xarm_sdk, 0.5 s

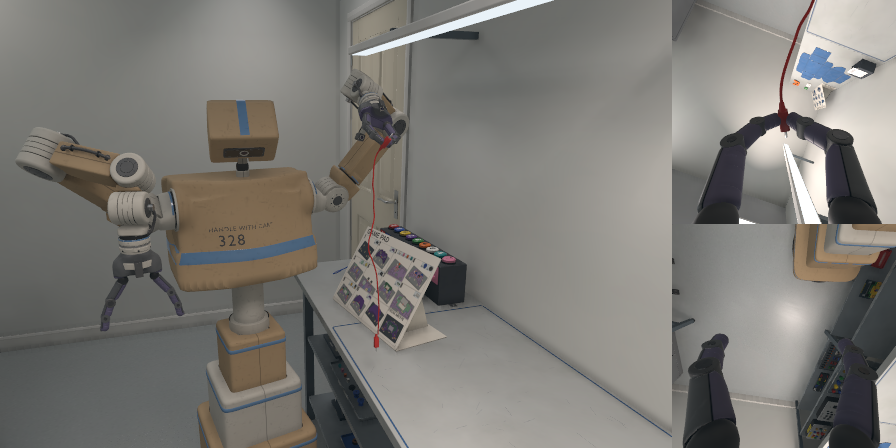R 338 -320 270, 0 0 -100, 0 100 0, 126, tips 0 -74 146, 0 74 147. L 418 222 620, 82 -29 -49, 10 92 -38, 3, tips 0 10 144, 0 -10 145. Base. Camera 1306 -363 699, -86 44 -25, 46 89 0
right.set_servo_cartesian([338.2, -319.9, 269.6, 180.0, -0.1, 180.0])
right.set_gripper_position(850)
right.move_thumb(0.0, -74.4, 146.1)
right.move_index(0.0, 73.7, 146.7)
left.set_servo_cartesian([417.8, 222.4, 620.1, -142.4, 51.9, -154.8])
left.set_gripper_position(23)
left.move_thumb(0.0, 10.1, 144.0)
left.move_index(0.0, -10.0, 144.8)
base.move(0.0, 0.0, 0.0)

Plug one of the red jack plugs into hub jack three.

right.set_servo_cartesian([341.2, -321.6, 268.2, 179.9, -0.2, 180.0])
right.move_index(0.0, 73.6, 146.8)
left.set_servo_cartesian([421.7, 220.2, 619.3, -142.6, 51.7, -155.0])
left.set_gripper_position(0)
left.move_thumb(0.0, -23.4, 120.5)
left.move_index(0.0, 37.9, 103.3)
base.move(-17.0, 4.7, 0.7)
